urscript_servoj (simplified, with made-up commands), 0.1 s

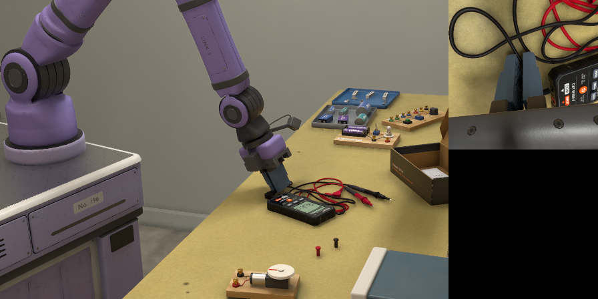R joints 82 41 9 120 8 -5 -77, 407 -629 23, 19 -36 -91, -15 -93 33, 5. Camera -818 -1468 613, 74 59 -32, 61 -79 -5
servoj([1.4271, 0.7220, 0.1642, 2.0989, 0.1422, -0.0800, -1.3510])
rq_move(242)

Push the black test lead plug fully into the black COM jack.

servoj([1.4242, 0.7236, 0.1623, 2.0955, 0.1429, -0.0785, -1.3506])
rq_move(255)
